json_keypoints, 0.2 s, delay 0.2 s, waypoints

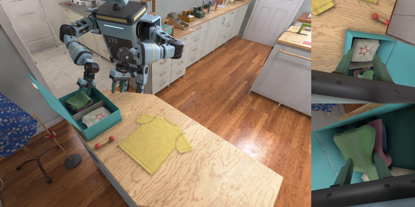R 562 5 106, 53 -19 -82, -77 28 -57, 45. L 541 307 247, 40 -14 -91, 85 -32 42, 45. Base. Camera 1063 804 818, -64 -31 -70, -44 90 0
{"right": {"points": [498.0, 28.0, 204.9, 587.3, -4.5, 124.7, 537.1, 13.8, 87.8]}, "left": {"points": [493.9, 323.0, 355.5, 569.2, 296.2, 260.2, 513.5, 317.1, 232.8]}, "base": [0.0, 0.0, 0.000]}

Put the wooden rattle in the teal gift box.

{"right": {"points": [483.7, 32.1, 223.5, 572.6, 0.2, 142.6, 522.1, 18.6, 106.0]}, "left": {"points": [494.0, 322.9, 356.1, 569.1, 296.2, 260.7, 513.3, 316.9, 233.4]}, "base": [0.1, 0.2, -0.001]}
